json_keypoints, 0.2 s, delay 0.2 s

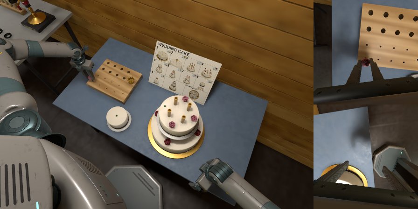R 425 -238 152, 0 14 -99, -100 1 0, 128. L 415 670 101, 0 0 -100, 50 -87 0, 30. Base. Camera 231 -172 1116, 30 33 -90, 69 -72 -3
{"right": {"points": [424.5, -255.4, 270.6, 498.8, -238.6, 151.9, 350.8, -237.8, 151.7]}, "left": {"points": [415.0, 670.1, 221.0, 427.7, 648.3, 101.0, 402.7, 691.6, 101.0]}, "base": [0.0, 0.0, 0.000]}

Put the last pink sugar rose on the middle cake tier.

{"right": {"points": [424.1, -255.8, 270.7, 498.5, -239.0, 152.1, 350.5, -238.1, 151.7]}, "left": {"points": [428.9, 601.3, 300.7, 440.3, 580.8, 180.8, 418.5, 621.5, 180.7]}, "base": [0.0, -0.1, 0.000]}
